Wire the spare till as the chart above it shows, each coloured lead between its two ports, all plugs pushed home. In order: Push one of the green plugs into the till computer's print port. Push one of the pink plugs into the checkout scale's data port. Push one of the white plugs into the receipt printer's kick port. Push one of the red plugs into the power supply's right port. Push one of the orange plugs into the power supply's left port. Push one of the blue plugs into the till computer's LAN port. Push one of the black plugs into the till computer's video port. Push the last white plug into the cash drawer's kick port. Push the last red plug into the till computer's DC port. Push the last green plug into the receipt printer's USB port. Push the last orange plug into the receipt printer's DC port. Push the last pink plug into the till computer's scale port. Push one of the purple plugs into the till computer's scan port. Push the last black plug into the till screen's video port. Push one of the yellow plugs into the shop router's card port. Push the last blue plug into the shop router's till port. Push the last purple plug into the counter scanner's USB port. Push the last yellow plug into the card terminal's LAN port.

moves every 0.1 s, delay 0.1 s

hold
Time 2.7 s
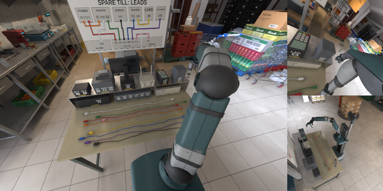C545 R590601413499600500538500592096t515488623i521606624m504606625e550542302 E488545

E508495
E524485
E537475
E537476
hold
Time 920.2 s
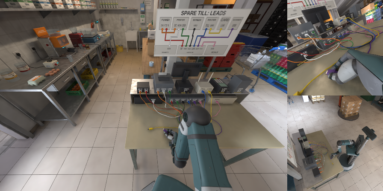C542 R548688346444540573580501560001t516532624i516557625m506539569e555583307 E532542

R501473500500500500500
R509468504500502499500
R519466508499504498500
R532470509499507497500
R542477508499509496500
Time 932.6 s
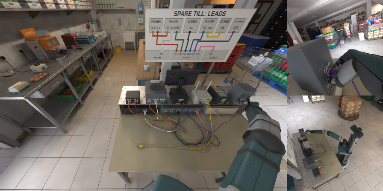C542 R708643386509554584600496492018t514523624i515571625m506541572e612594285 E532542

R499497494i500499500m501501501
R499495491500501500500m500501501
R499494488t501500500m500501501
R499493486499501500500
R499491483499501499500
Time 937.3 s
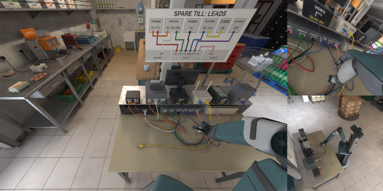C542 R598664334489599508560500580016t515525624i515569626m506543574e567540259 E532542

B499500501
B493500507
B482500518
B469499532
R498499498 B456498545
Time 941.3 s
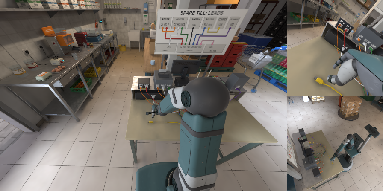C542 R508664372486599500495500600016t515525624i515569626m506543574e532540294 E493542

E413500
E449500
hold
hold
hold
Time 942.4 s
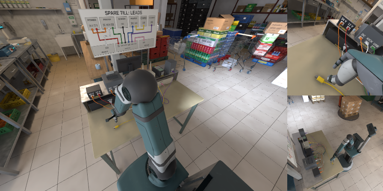C542 R443667361492599488451506587015t515526624i515567626m506543574e497541303 E466542

R495526502488497488500t501510498i502490497m500500499
R496524502489498490500t500499501i500502501m500500501
R497523501491499492500
R498520501494499494500
R499516500496499497500i499502500
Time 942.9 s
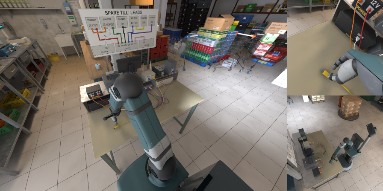C542 R442680360511594469451532581007t515531624i516563626m506543574e488549314 E466542

R500511500498500498500
R500508500499500499500
R500504501
hold
R500500500
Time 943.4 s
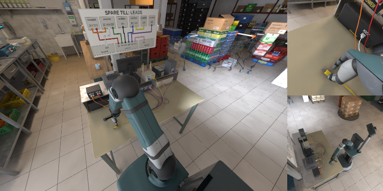C542 R441684361514593467452536580009t515530624i515564625m506544574e484553318 E466542

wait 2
R500502500501501501500
R501503499501502502500
R501503499501501502500
R500502500502500502500
R500502500501500501500
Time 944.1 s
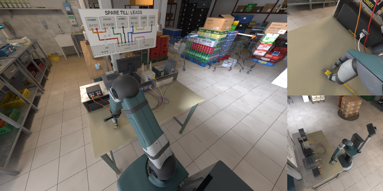C542 R441686360511594468452533581009t515530624i515564625m506544574e484553318 E466542

hold
R501501498
R502501496
R503500496
R503500496501500501500
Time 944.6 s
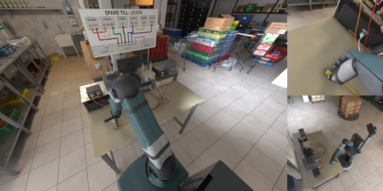C542 R442686359511594468452533581009t515530625i515564625m506544574e484553318 E466542

R503501496
R503501496502500502500
R503500496503501503500
R503500495504501504500
R503501495505500504500
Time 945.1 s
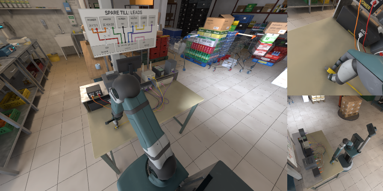C542 R443686357507596472452528583009t515530625i515564625m506544574e485552317 E466542

R503502495505500505500
R503501495506501506500
R503501495507500506500
R503501496507500506500
R503501497507500507500
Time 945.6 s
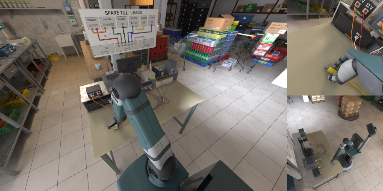C542 R444687355497599483450513585009t515530625i515564625m506544574e486551315 E466542

R502501498507500507500
R502501498506500506500
R501501499504500504500
hold
R500500500500500500500
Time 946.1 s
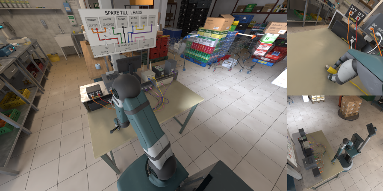C542 R445687355488599493449500586009t515530625i515564625m506544574e486551316 E466542

hold
hold
R499498500498498496500
R499497501496496493500
R499496501494495491500
R498496501494495491500
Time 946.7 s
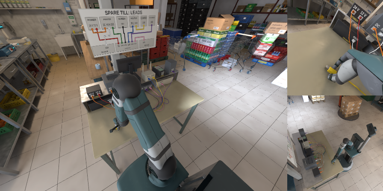C542 R445687355493599490447505585009t515530625i515564625m506544574e486550315 E466542

R497496503491497490500
R496496505489499490500
R495496508490500491500
R494498508492499493500
R496500506
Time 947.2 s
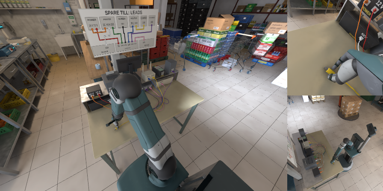C542 R444685356511596474446528580009t515530625i515564625m506544574e486550315 E466542

R498502503
R500503501501500501500
R500504501502500502500
hold
hold
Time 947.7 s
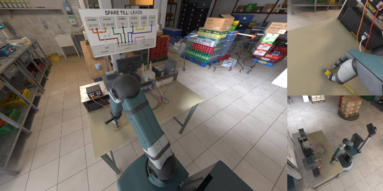C542 R443686358513595472446531579009t515530625i515564625m506544574e485552317 E466542

hold
hold
Rt500501500
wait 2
R500501500501500501500
R500501499
R501501498501500501500
R502501497t500501499
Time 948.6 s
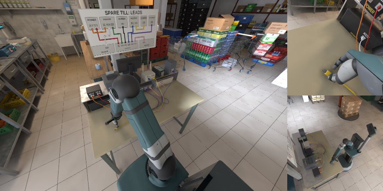C542 R443686358512596473446529579009t515529625i515564625m506544574e485552316 E466542

R503501497
R503501497
hold
hold
hold
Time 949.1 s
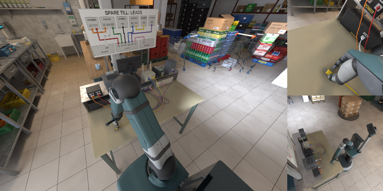C542 R444686356512596474446528579008t515530624i515564625m506544574e485551316 E466542

Rt500500501
hold
hold
hold
hold
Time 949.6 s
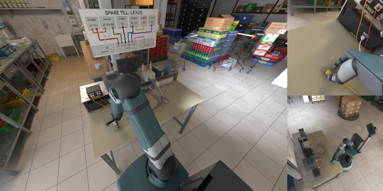C542 R444686356512596474446528579009t515529625i515564625m506544574e485551316 E466542

R501501498
R502501497501500502500
R502501497503501503500
R502501497504500504500
R503502497505500504500
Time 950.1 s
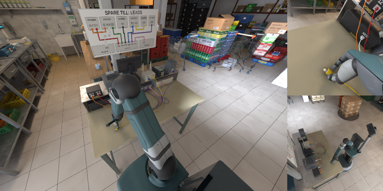C542 R444686355510596476446526580009t515529625i515564625m506544574e486551315 E466542

R502501497505500505500t500502499
R501501498t500501499
R501500499501500501500
Rt500499500
hold
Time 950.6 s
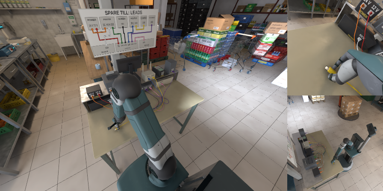C542 R445687354504598482444518581008t515531624i515564625m506544574e486550315 E466542

hold
hold
hold
R500500499499500499500t500502500i500498500
R501501497498500498500t501512497i502488497m500500498
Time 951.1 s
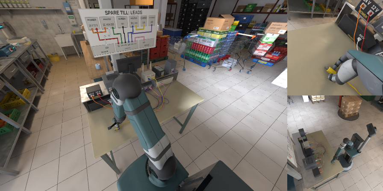C542 R445687354504598482444518581009t515530624i515564625m506544574e486550315 E466542

R501501497499500499500t501505499i501495499m500500499
R501500498501500501500t501516495i502485495m500500497
R502500498502500502500t502517494i503483493m500500497
R502500498503500503500m500500497
R502500498504500503500i503484494m500500497
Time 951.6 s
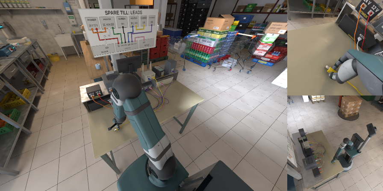C542 R446687353504598482444517581000t516536623i516558624m506544571e486550314 E466542

R502500498504500504500t501514496i501486495m500500497
R502501497504501504500t501512496i501488495m500500497
R502501497504500504500t501510497i501489496m500500497
R502501498505500505500t501507498i501492498m500500497
R501501498505500505500t501505498i501494498m500500497
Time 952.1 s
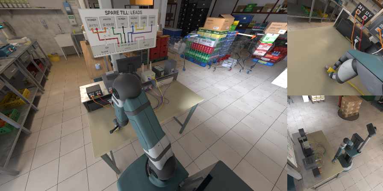C542 R446687352497599490444506582000t515536623i516559624m506544567e486550314 E466542

R501501499503500503500t501504499i501495499m500500497
Rt500502500i500496499m500501498
Ri500497499
hold
Rt500501499i500498499m500500502
Rt500500499i500499500m500499503
Rt500499500m500499504
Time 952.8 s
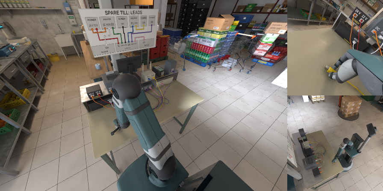C542 R447687352493600494444501583002t515535624i516560625m507545564e486550315 E466542

Rt500502499i500497499
Rt500503500i500496499m500500501
Rt500502500i500499500m500500499
Rt500499500i500501500
hold
Rm500500499
R499500500498499497500
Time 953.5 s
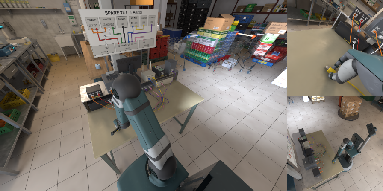C542 R447687352493600494444501583004t515533624i516560625m507544566e486550315 E466542

R499498501495499495500t500501500
R498496502493499493500
R498494502492499492500
R497494504489499490500
R496495506487500488500
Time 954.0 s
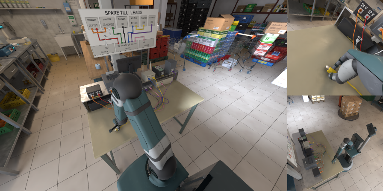C542 R446686352502599485443514581004t515533624i516560625m507544566e487549313 E466542

R494498508487500488500
R494501508488499489500
R496502505490499491500
R498502502493499494500
R499502501
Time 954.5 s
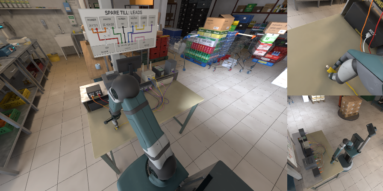C542 R445685354522591464448542574003t515534624i516561625m507544566e484552317 E466542

hold
hold
hold
hold
R500502501497500497500
R499503501495500495500
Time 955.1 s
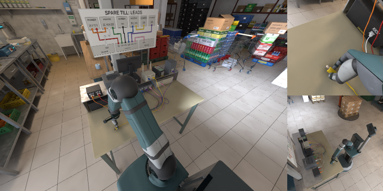C542 R444686355524589462449545573003t515534624i516561625m507544566e483554318 E466542

R499503501496500497500
R500501500
Ri499501501
R500500500500500500500
hold
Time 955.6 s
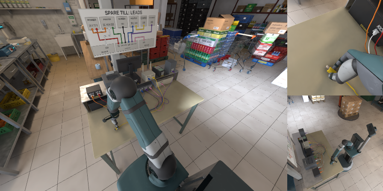C542 R444686355528586457451551570003t515533624i516560625m507544566e482556319 E466542

hold
hold
hold
R500500501505500504500t500497499i499506500
R500499501509501508500t500496499
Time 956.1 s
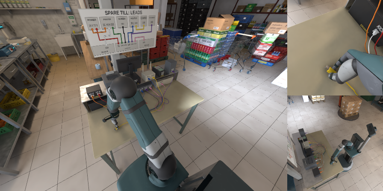C542 R444686355527586458450550571003t515533624i516559625m507544565e482556319 E466542

R499499502509501508500i499507500
R498499503507500506500t500499500i499506500
R498500503504500504500
R498500503502500502500
R498500503i500501500
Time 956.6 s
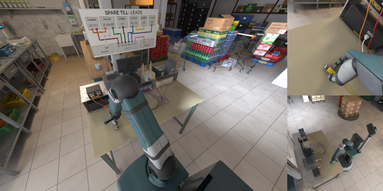C542 R443686357517594469446535577010t515530623i515567625m507544565e484553317 E466542

R498500504
R498500504i500499500
R498500503
R498501502i500498500m500500502
R499501502t500499501
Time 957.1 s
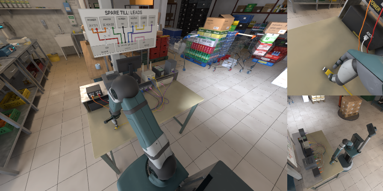C542 R442686358517594469446535577009t515530623i515566625m507544565e484553318 E466542

R500500501501500501500
Rt500499501i500500501m500500502
R500500500500500500500m500500502
Rt500499500m500501503
Rm500500502
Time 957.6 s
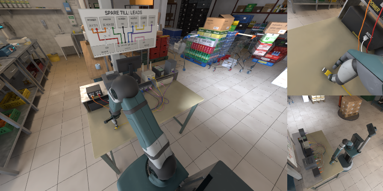C542 R441686359517594470446534577010t515529624i515565625m507543568e484553318 E466542

Ri500501500m500500502
Rm499500502
hold
Ri500502500
Rm500500501
R501500499500501501500
R503499498501502501500
R504500496503502504500
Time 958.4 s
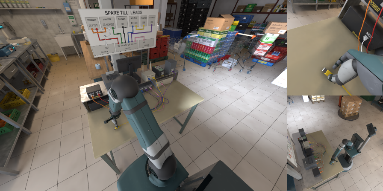C542 R442686359516594470446534577011t515528624i515566625m506544572e484553318 E466542

R505501494507502507500
R505501494510501509500i500499500m500500501
R504502495511500510500
R504503496512500511500m500500501
R503503497511500510500m500500501
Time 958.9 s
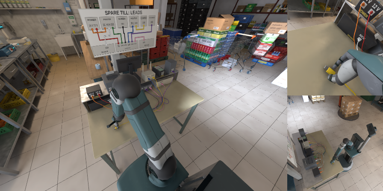C542 R443687357503598483445516582011t515529624i515566625m506544573e486551316 E466542

R503502498508500508500m500500501
R501501499504500504500m500500501
hold
hold
hold
hold
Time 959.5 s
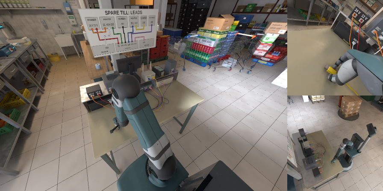C542 R444688356492600495444500583011t515529624i515566625m506543574e485552316 E466542

Rt500504500i500495500
hold
R501500500i500495500
Rt500503500i500495500
Rt500503500i500495500
Rt500499500i500499499
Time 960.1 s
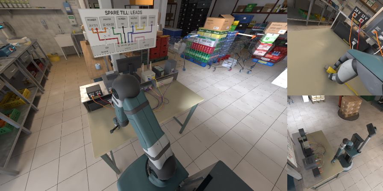C542 R444687356492600495444500583004t515532624i515560626m506543574e485552316 E466542

Rt501503499i501495498m500500499
Rt501508498i502491497m500500497
Rt501512497i502489497
Rm500500497
R500500500499503502500t501512496i501489496m500500497
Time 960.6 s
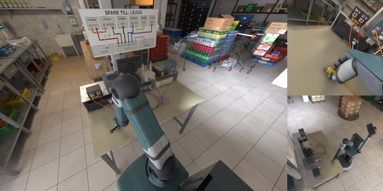C542 R444688356492600495444500583003t515533624i516558625m506544571e485552316 E466542

R501500502497509506500m500500497
R501501502495514508500m500500497
R501501502495515510500t501511497m500500497
R502501502496514510500
R502501502496514510500m500500497
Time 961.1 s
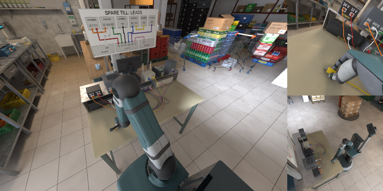C542 R444688357478597491462500592003t515533624i516558625m506544567e485552317 E466542

R502502502496514511500
R502502503497514512500
R502502502498513513500t502511497m500501498
R502503502498513513500
R502503502498512513500
